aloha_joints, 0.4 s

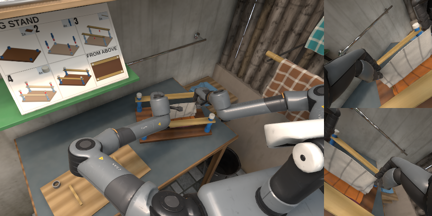R joints 88 64 -105 112 26 -51 102, 655 -129 974, 26 0 -97, 97 0 26, 0, tips 14 42 124, 24 51 125, 6 51 125, -13 48 120. L joints 68 55 -80 106 27 -54 80, 668 69 970, 25 -5 -97, -95 16 -25, 0, tips 16 -39 124, 24 -50 125, 6 -48 125, -13 -48 121. Torso joints 659. Base. Camera -51 303 1730, 66 -23 -71, -27 -96 7
[1.187, 0.962, -1.395, 1.842, 0.468, -0.939, 1.392, 0.00, 0.016, -0.039, 0.124, 0.024, -0.050, 0.125, 0.006, -0.048, 0.125, -0.013, -0.048, 0.121, 1.531, 1.124, -1.840, 1.955, 0.456, -0.895, 1.778, 0.00, 0.014, 0.042, 0.124, 0.024, 0.051, 0.125, 0.006, 0.051, 0.125, -0.013, 0.048, 0.120, 0.659, 0.000, 0.000, 0.000]

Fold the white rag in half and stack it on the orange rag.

[1.234, 0.954, -1.381, 1.820, 0.569, -0.963, 1.338, 0.00, 0.021, -0.072, 0.109, 0.022, -0.031, 0.116, 0.006, -0.038, 0.120, -0.013, -0.048, 0.121, 1.568, 1.125, -1.824, 1.940, 0.550, -0.890, 1.722, 0.00, 0.022, 0.074, 0.108, 0.022, 0.031, 0.116, 0.006, 0.042, 0.119, -0.012, 0.048, 0.120, 0.659, 0.000, 0.000, 0.000]
